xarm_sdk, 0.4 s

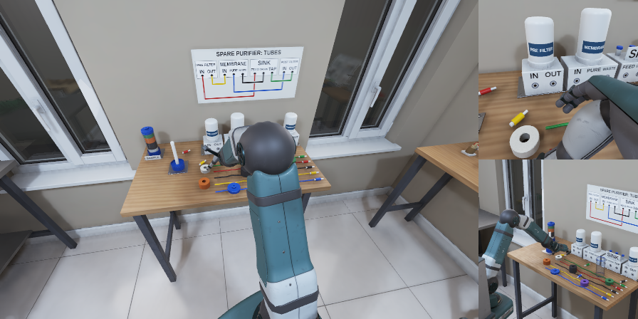R 692 -85 74, 49 40 -78, 63 -77 0, 82, tips 15 -2 124, 21 95 126, 4 95 125. Base. Camera 16 133 636, 70 -36 -62, -46 -89 0
arm.set_servo_cartesian([691.8, -84.6, 74.2, 179.8, -38.9, 39.5])
arm.set_gripper_position(726)
arm.move_thumb(15.4, -1.8, 124.4)
arm.move_index(21.0, 94.9, 125.5)
arm.move_middle(4.3, 95.4, 125.0)
base.move(0.0, 0.0, 0.0)

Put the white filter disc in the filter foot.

arm.set_servo_cartesian([687.0, -67.2, 76.1, 180.2, -38.9, 40.5])
arm.set_gripper_position(729)
arm.move_thumb(15.4, -1.8, 124.5)
arm.move_index(21.0, 95.3, 125.5)
arm.move_middle(4.4, 95.8, 124.9)
